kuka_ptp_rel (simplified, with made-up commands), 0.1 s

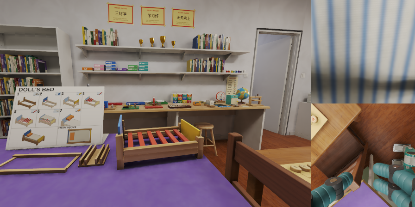R joints 81 89 -45 124 105 -97 -123, 375 -292 1069, 8 0 -100, -100 0 -8, 25, tips 0 -22 145, 12 21 146, -12 21 147. L joints 44 125 -132 94 10 28 -162, -58 688 830, 0 0 -100, 61 -79 0, 126, tips 0 89 137, 12 -88 138, -12 -88 138. Torso joints 469. Base. Head 34 9. Camera 184 52 1079, 82 56 -15, 56 -83 0

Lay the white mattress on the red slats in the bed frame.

R: GRIP(25.0)
L: PTP_REL {A1 -1.27, A2 0.69, A3 1.95, A4 0.53, A5 -1.49, A6 0.13, A7 1.15}
